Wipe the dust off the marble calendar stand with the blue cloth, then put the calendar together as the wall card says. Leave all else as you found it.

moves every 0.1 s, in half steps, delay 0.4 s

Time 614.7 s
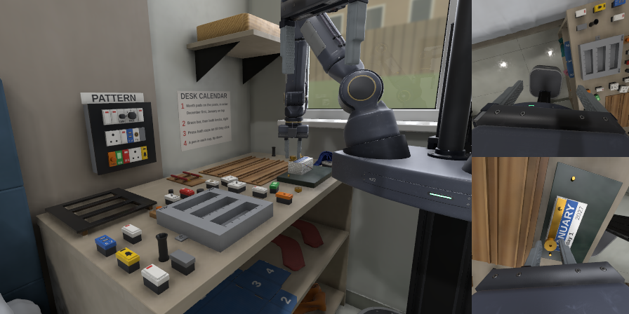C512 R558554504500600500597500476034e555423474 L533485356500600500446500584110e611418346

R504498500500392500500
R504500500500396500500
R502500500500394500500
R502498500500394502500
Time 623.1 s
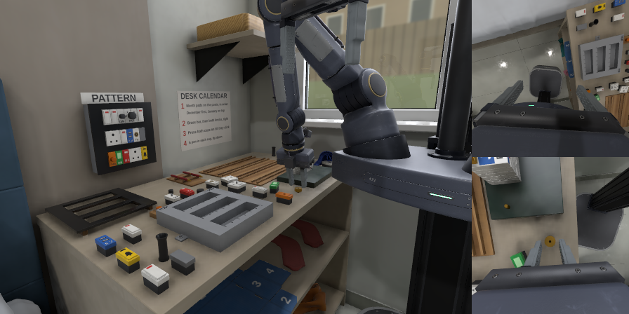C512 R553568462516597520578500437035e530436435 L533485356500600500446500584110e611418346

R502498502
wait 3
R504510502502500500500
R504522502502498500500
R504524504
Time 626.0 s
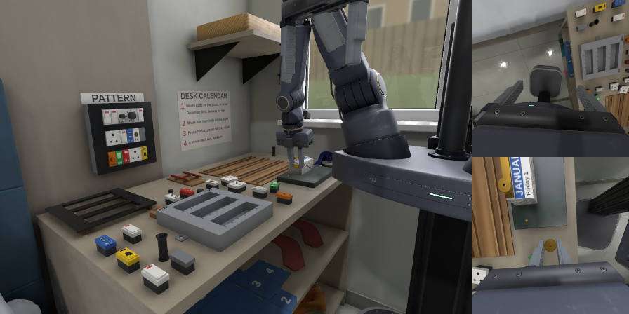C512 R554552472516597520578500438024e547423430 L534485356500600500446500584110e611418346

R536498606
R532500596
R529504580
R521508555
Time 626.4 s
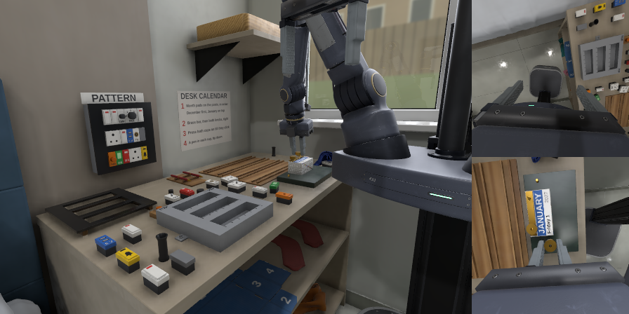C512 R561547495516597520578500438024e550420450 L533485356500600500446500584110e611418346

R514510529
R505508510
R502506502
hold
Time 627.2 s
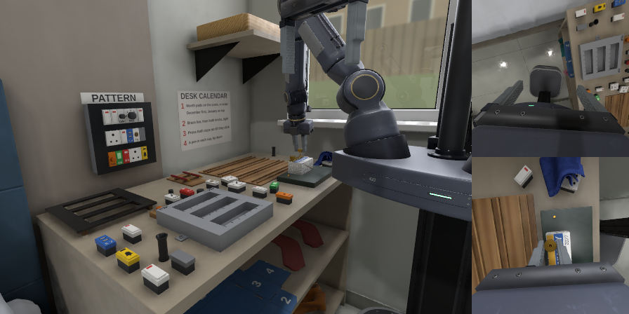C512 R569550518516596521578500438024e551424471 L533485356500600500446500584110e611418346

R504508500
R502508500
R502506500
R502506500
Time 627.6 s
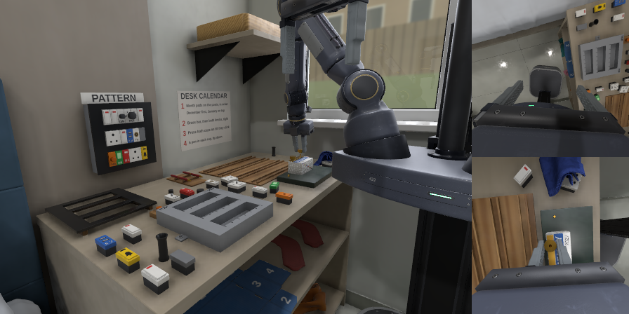C512 R569551518516597521578500438024e551424471 L533485356500600500446500584110e611418346

R504508500
R502508500
R502506498
R502498500
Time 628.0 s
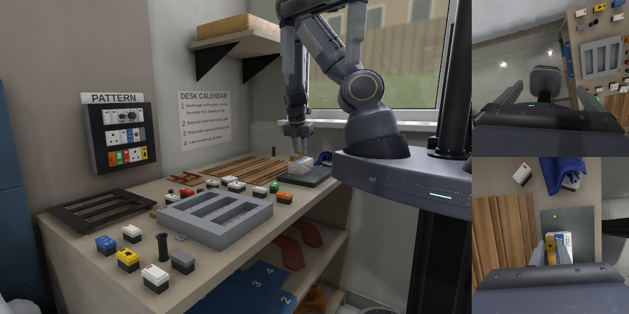C512 R569552519516596521578500438024e550426473 L533485356500600500446500584110e611418346

hold
hold
hold
hold
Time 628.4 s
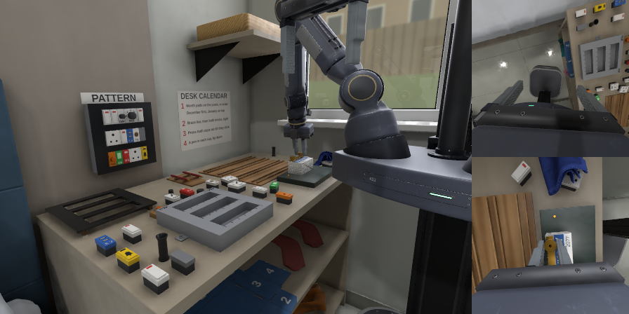C512 R569553519516596521578500438024e549426474 L533485356500600500446500584110e611418346

hold
R502498500500500500510
R502498500500500500509
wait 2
R502500498498500502500
R502500498492500506500
R502502498485502511500
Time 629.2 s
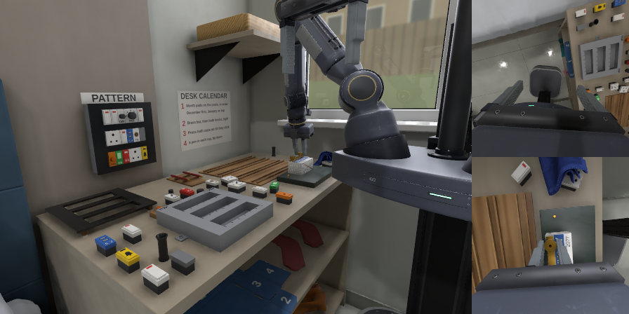C512 R569553519516596521578500438025e549426474 L533485356500600500446500584110e611418346

R502502498477500517500
R502500498475500519500
R502498498479500517500
R500500498487500513500
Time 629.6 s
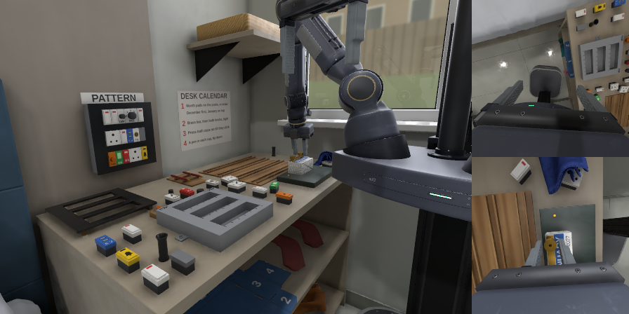C512 R569554518514597519578500438033e551426475 L533485356500600500446500584110e611418346

R500500498492500506500
hold
hold
hold
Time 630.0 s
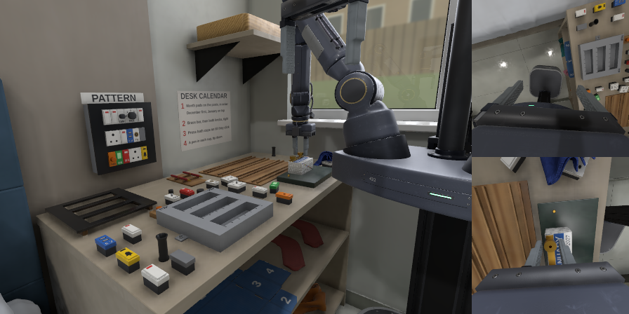C512 R569554518503600503578499438033e558426482 L534485356500600500446500584110e611418346

hold
hold
R504498498
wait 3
R502500500500456502500
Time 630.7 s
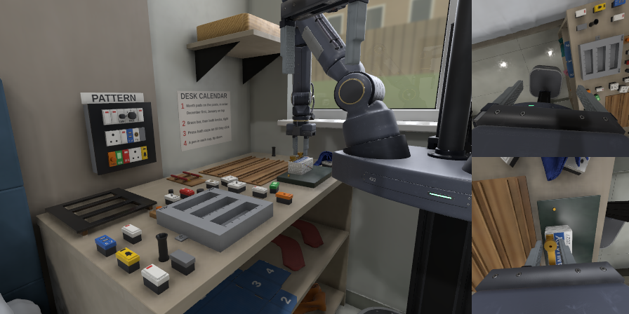C512 R568554518500600500578499438033e559426483 L533485356500600500446500584110e611418346

R502500500500410502500
R502498500500388500500
R502498498500390500500
R502498498500388500500
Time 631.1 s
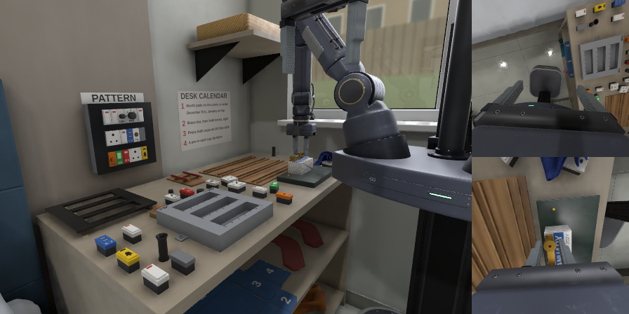C512 R568554518500600500579500439033e559426483 L533485356500600500446500584110e611418346

R504498500500388502500
R502498500500386502500
R502500500500390500500
R502500500500388500500
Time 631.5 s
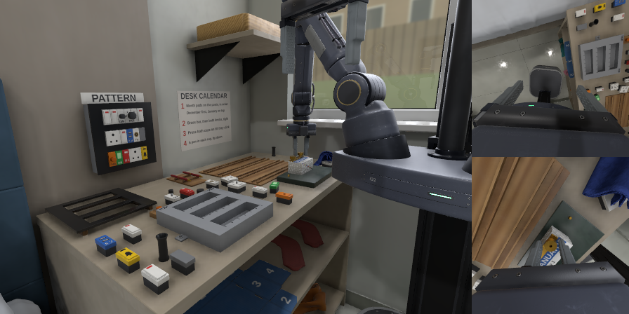C512 R568554518500600500599500513033e562425484 L533485356500600500446500584110e611418346

R502498500500386500500
R502498500500388500500
R502498498500388500500
R502500498500390502500
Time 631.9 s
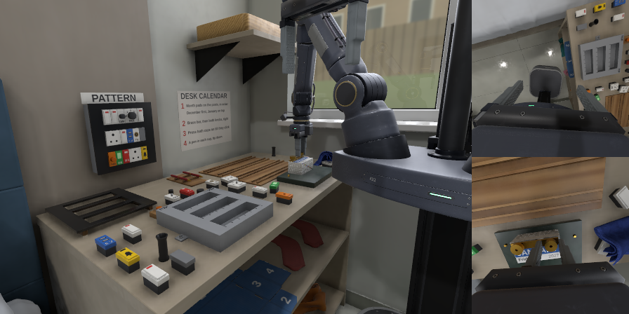C512 R568554518500600500558500581033e566424485 L533485356500600500446500584110e611418346

R504498500500390502484
R504498500500388500500
R502498500500396500500
R500500500500432500500
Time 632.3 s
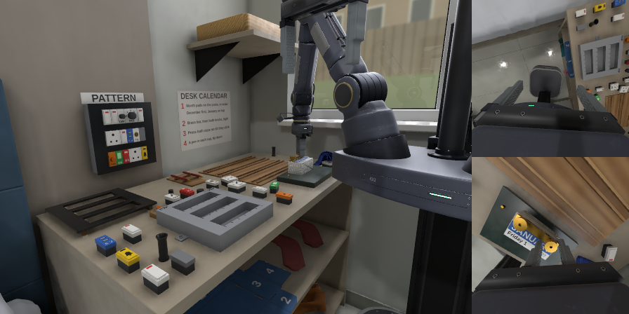C512 R568554518500600500481500598033e569424486 L533485356500600500446500584110e611418346

R502500498500480500500
R502500498500538500500
R502500498500582500500
R502500498500604500490
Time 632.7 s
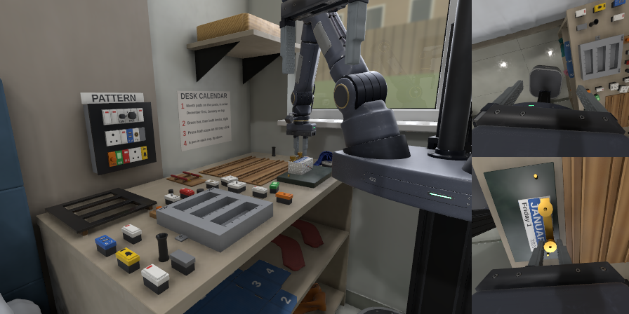C512 R568554518500600500419500559024e573423487 L533485356500600500446500584110e611418346

R504500498500608500500
R504500498500608500500
R504500498500608500500
R504500496500608500500
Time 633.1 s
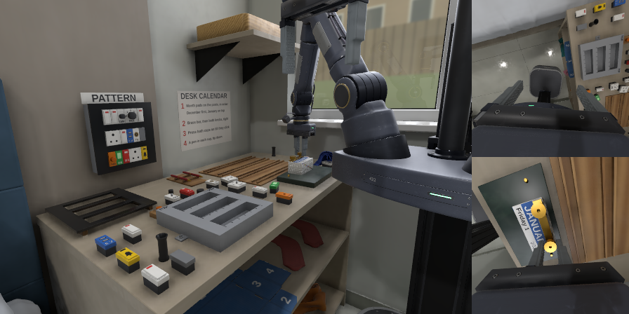C512 R568554518500600500443500582024e572424487 L533485356500600500446500584110e611418346

R504500496500606500500
R504500496500608500500
R504498496500606500500
R504498496500606500500
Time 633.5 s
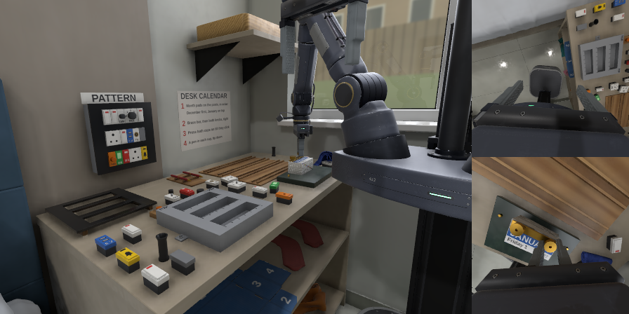C512 R568554518500600500517500599023e568424486 L533485356500600500446500584110e611418346

R504498496500608500500e488502497
R502498496498608500500
R502498496498606500500
R502498496498606500500
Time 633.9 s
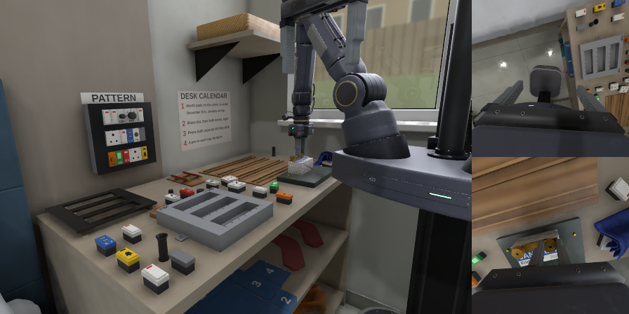C512 R568554518500600500580500559023e565424485 L533485356500600500446500584110e611418346

R502498496498610500500
R502498496498608500500
R502498496500608500500
R502498496500606500500
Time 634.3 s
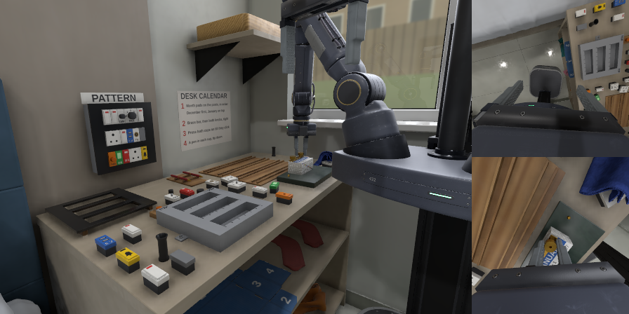C512 R569554518500600500599500487023e562425484 L534485356500600500446500584110e611418346

R502498496498606500500
R500498496498608500500
R500498496500608500510
R500498496500606500500
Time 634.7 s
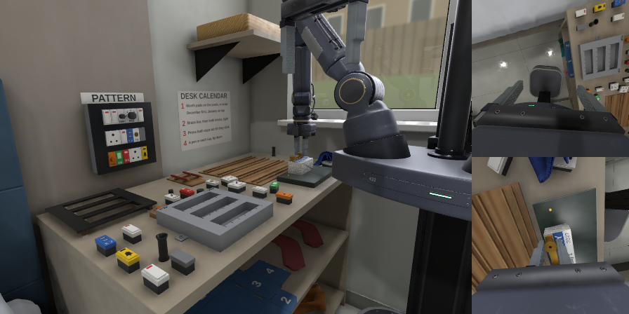C512 R569554518500600500561500421023e558426483 L533485356500600500446500584110e611418346

R500498496500600502500e482508495
R500498498500566502500
R502498500500520500500
R502498500500462500500
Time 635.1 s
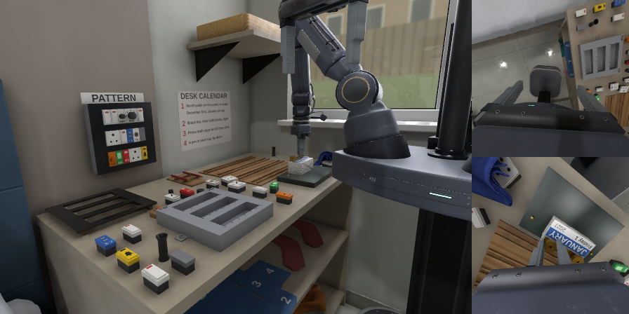C512 R569554518500600500489500401023e553428481 L534485356500600500446500584110e611418346

R502500500500418500500
R504498500500396500500
R502498500500394500500
R502498500500394500500
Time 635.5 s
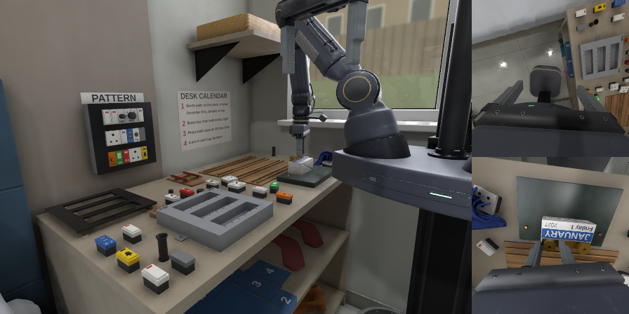C512 R568554518500600500456500410033e551429481 L533485356500600500446500584110e611417346

R502498500500392500500
R502498500498394500500
R502500500498394500500
R502500500500394502500
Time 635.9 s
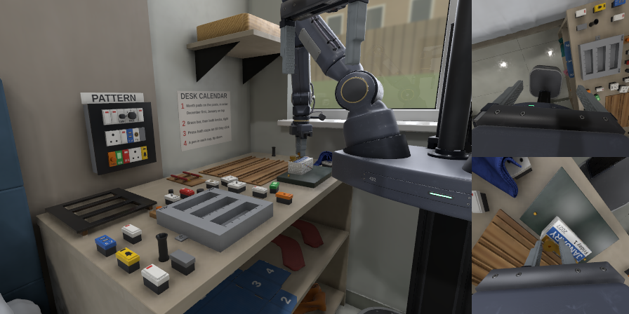C512 R568554518500600500527500404033e555427482 L533485356500600500446500584110e611417346

R504498498500394502500
R504498498500392500500
R502498500500394500500
R502498500500394500500
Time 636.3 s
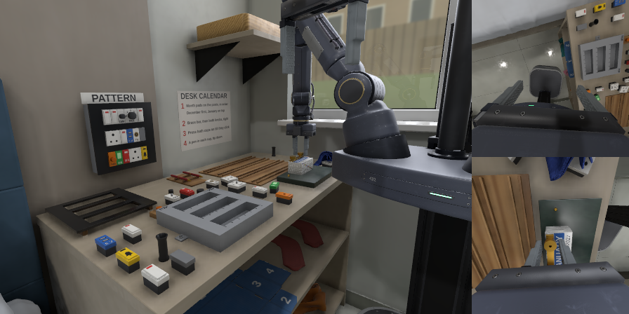C512 R568554518500600500587500450033e559426483 L533485356500600500446500584110e611417346

R502498500500394500500
R502500498500392500500
R502500500500394502500
R504498500500392502500
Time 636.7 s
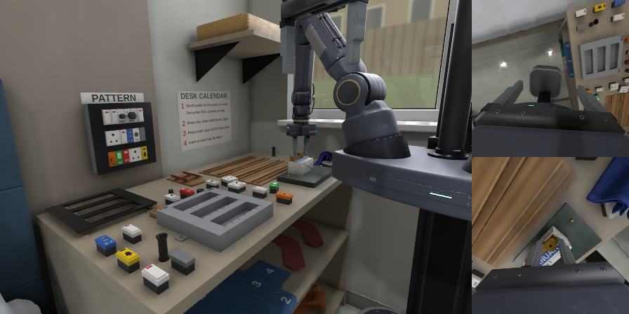C512 R568554518500600500597500525033e563425485 L533485356500600500446500584110e611417346

R504498500500392500500
R502498498500394500500
R502500500500394500500
R502498500500392500500
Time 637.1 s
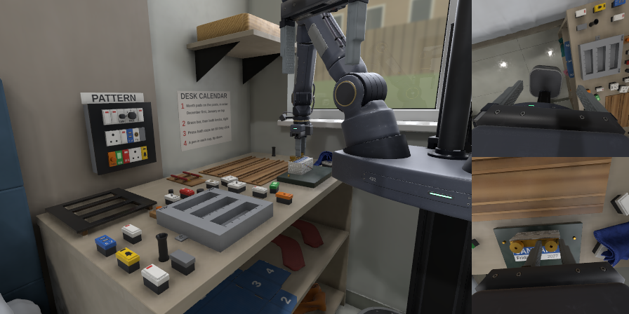C512 R568554518500600500552500585033e566424486 L533485356500600500446500584110e611417346

R502498498500392500483
R502498498500394502500
R502500500500402502500
R502500500500436500500
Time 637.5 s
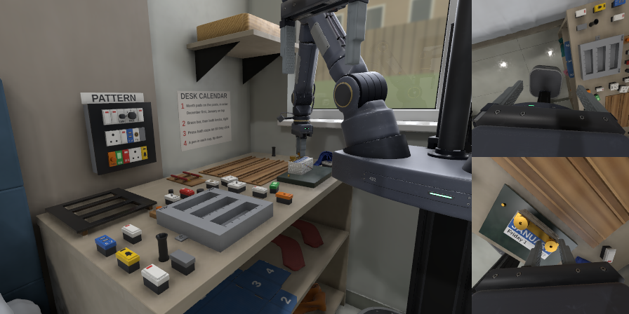C512 R569554518500600500478500598033e570424487 L533485356500600500446500584110e611417346

hold
hold
hold
hold
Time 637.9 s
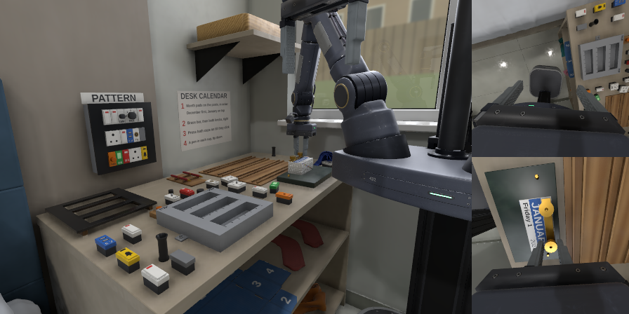C512 R568554518500600500419500559024e573423488 L533485356500600500446500584110e611417346

R502498498500500500490
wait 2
R502498498500542500500
R502498498500586500500
R502498498500608500500
R504498498500608500500
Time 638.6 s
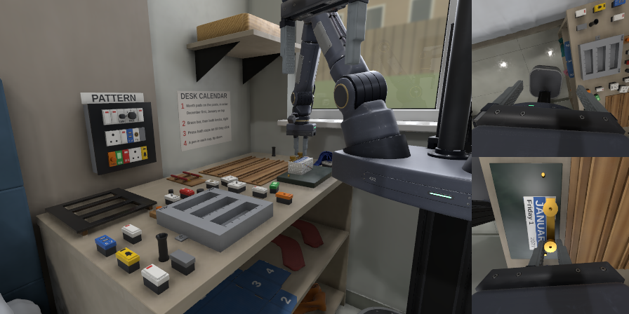C512 R568554518500600500417500555023e573423488 L533485356500600500446500584110e611417346

R504498498500608500500
R504498498500610500500
R504498496500608500500
R504498496500610500500
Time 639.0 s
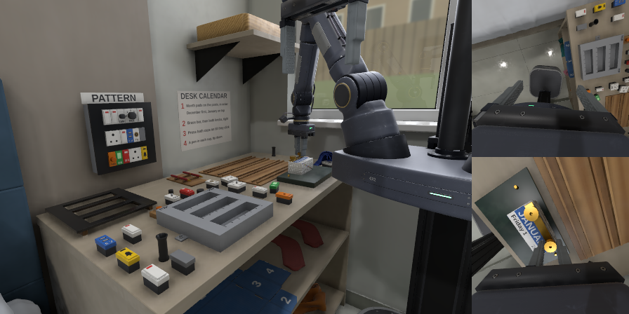C512 R568554518500600500460500592023e571423487 L533485356500600500446500584110e611417346

R504498496500608500500
R504498496500610500500
R504498496498610500500
R502498496498610500500e490504497
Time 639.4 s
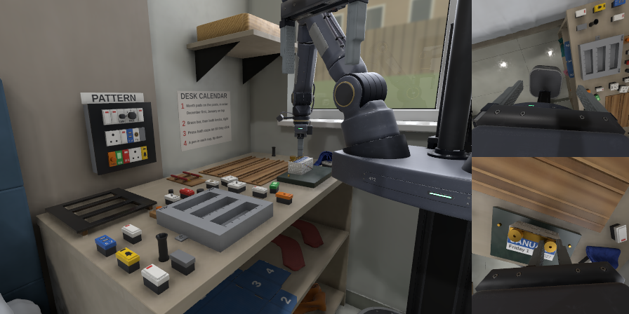C512 R568554518500600500534500594023e568424486 L533485356500600500446500584110e611417346

R500498498500608500500
R502498498500610500500
R502498498500610500500
R502498498500608500500
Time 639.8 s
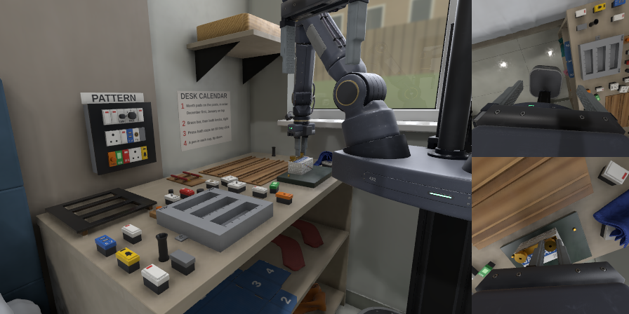C512 R569554518500600500590500543022e564424485 L533485356500600500446500584110e611417346

R502498498500608500500
R502498498500608500500
R502498498500610500500
R504498498500610500500
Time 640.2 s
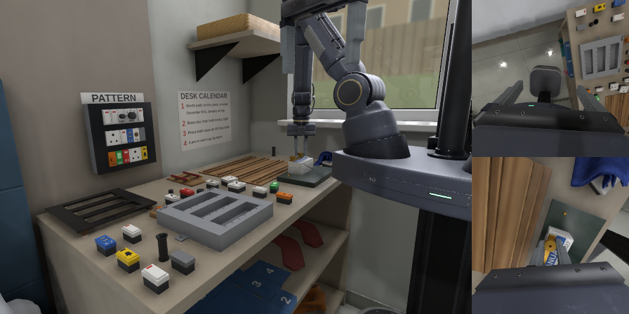C512 R568554518500600500594500467022e562425484 L533485356500600500446500584110e611418346

R504498498500608500500
R504498498500608500511
R504498498500606500500
R504498496500600500500
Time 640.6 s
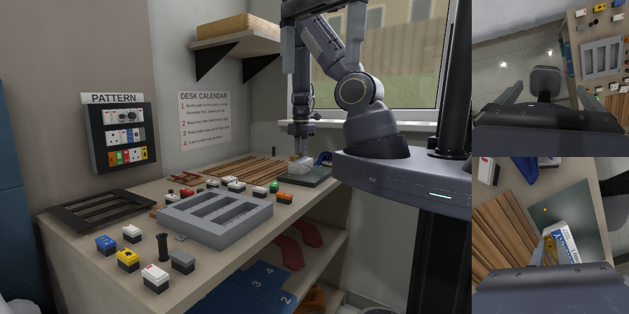C512 R568554518500600500545500411022e557427483 L533485356500600500446500584110e611418346

R504498496500568500500
R502498500500520500500
R500498502500462500500
R502498502500418500500
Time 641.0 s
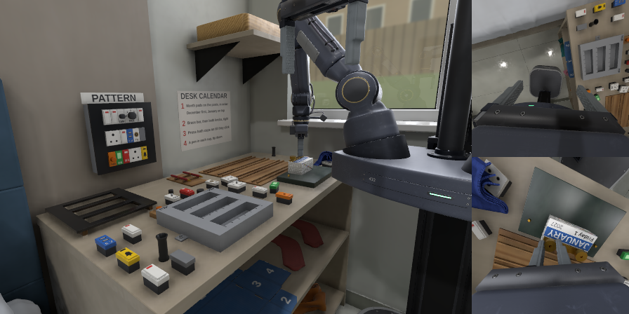C512 R568554518500600500471500404025e552428481 L533485356500600500446500584110e611418346

R502498500500396500500
R504498500500394500500
R502500500500392502500
R502500500500394502500
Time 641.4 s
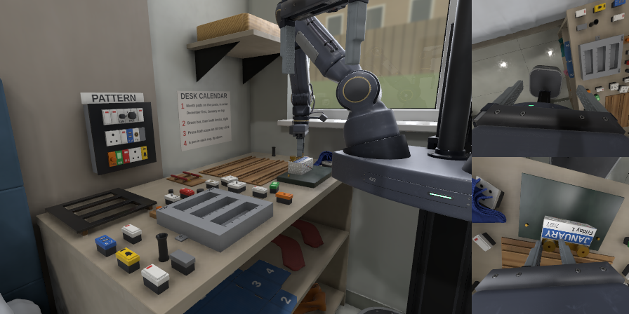C512 R568554518500600500471500404033e551429481 L533485356500600500446500584110e611418346

R502498500500394500500
R502498498500394500500
R502498500500392500500
R504498500500394500500
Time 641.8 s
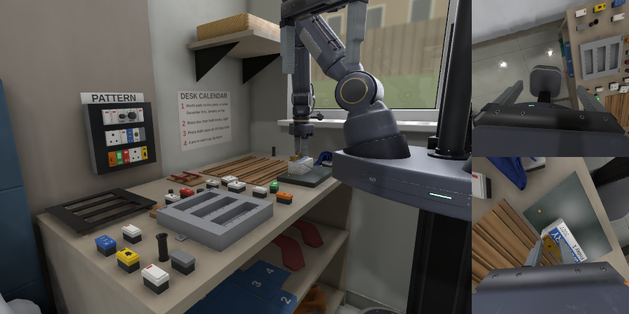C512 R568554518500600500545500411033e556427482 L533485356500600500446500584110e611418346

R504498500500392500500
R502498498500394500500
R502498500500392500500
R502500500500394500500
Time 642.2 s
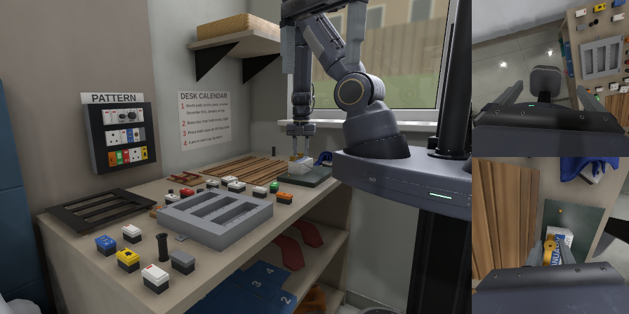C512 R568554518500600500595500467033e560426483 L533485356500600500446500584110e611418346

R502500500500392500500
R502498498498392500500
R502498498498392500500
R502498500500394502500
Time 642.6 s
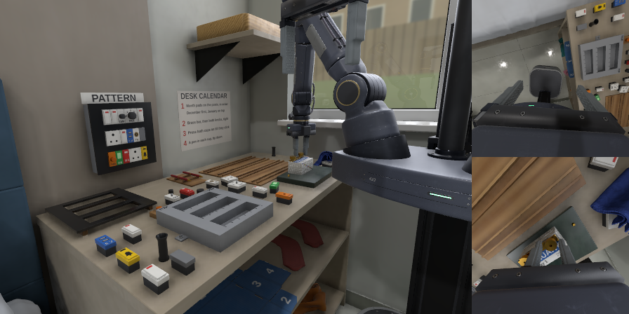C512 R568554518500600500591500542033e564425484 L533485356500600500446500584110e611418346

R504500500500394502500
R504498500500392500500
R502498500500392500500
R502498500500396500483
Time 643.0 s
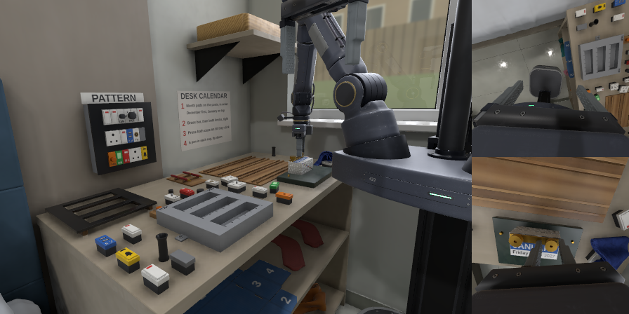C512 R568554518500600500535500593033e567424486 L533485356500600500446500584110e611418346

R502500500500394502500
R502500498500398502500
R502498498500436500500
R502498498500480500500
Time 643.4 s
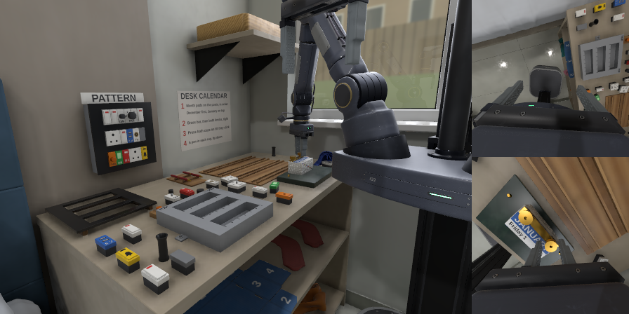C512 R568554518500600500461500592033e570424486 L533485356500600500446500584110e611418346

R502498498500540500500
R502498498500582500500
R502498498500602500490
R502498498500608500500
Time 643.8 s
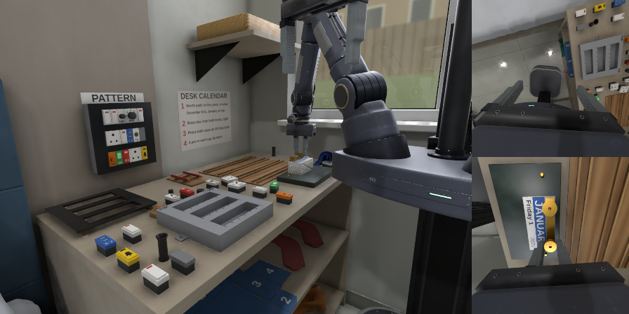C512 R568554518500600500417500556024e573423487 L533485356500600500446500584110e611418346

R502498498500608500500
R502498496500606500500
R502498496500606500500
R504498496500608500500e490502497
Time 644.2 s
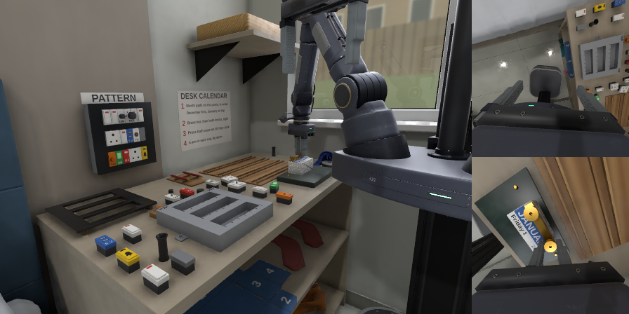C512 R568554518500600500461500592024e571424487 L533485356500600500446500584110e611418346

R504498496500606500500
R502498496500608500500
R502498496500606500500
R502498496500608500500
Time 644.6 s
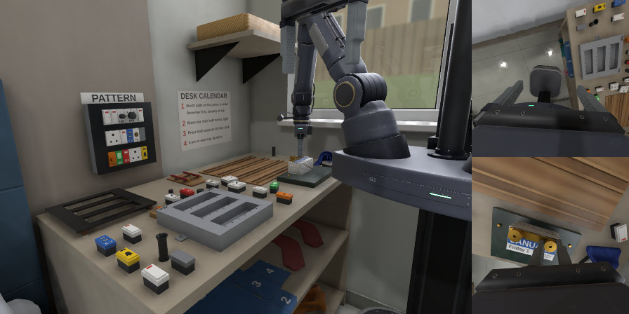C512 R568554518500600500536500593024e568424486 L533485356500600500446500584110e611418346

R502498496500608500500
R502498496498608500500
R502498496498606500500
R502498496500608500500
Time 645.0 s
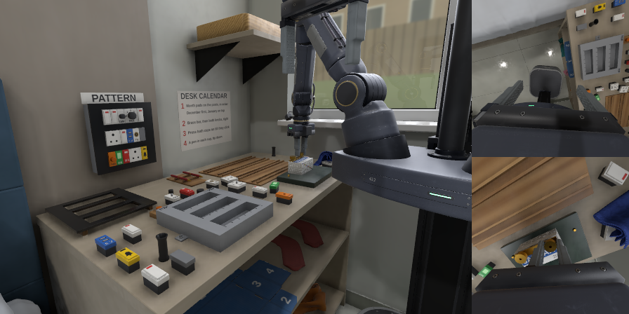C512 R568554518500600500590500543024e565425485 L534485356500600500446500584110e611418346

R502498496500606500500
R502498496500608500500
R502498496498608500500
R502498496498608500500
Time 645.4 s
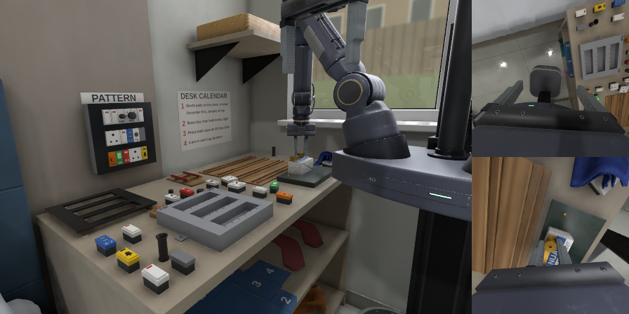C512 R569554518500600500594500467024e561425484 L533485356500600500446500584110e611418346

R502498496500608500500
R500498496500608500510e482506493
R500498496500606500500
R500498496500602502500
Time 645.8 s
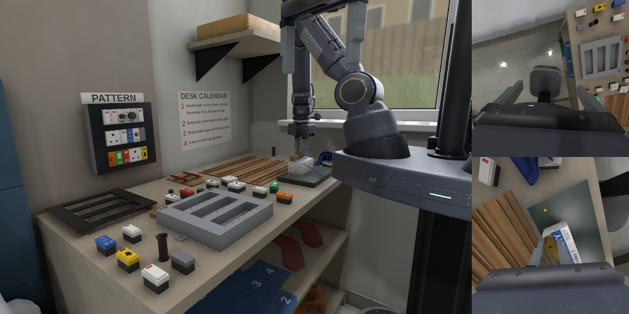C512 R569554518500600500545500411024e557427482 L533485356500600500446500584110e611418346

R502498500500566500500
R504498502500524500500
R502498502500504500500
hold
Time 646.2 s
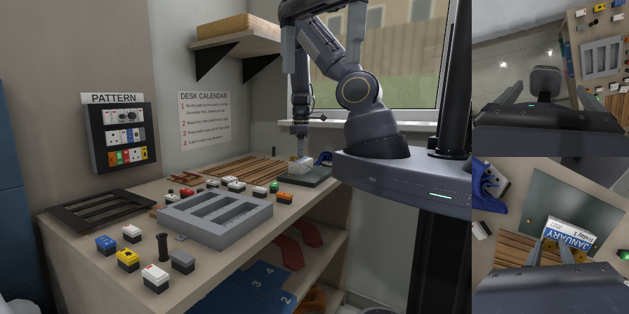C512 R568554518500600500470500405034e553428481 L534485356500600500446500584110e611418346

hold
hold
R504498498500456500500
R504498498500414500500
R504498500500394502500
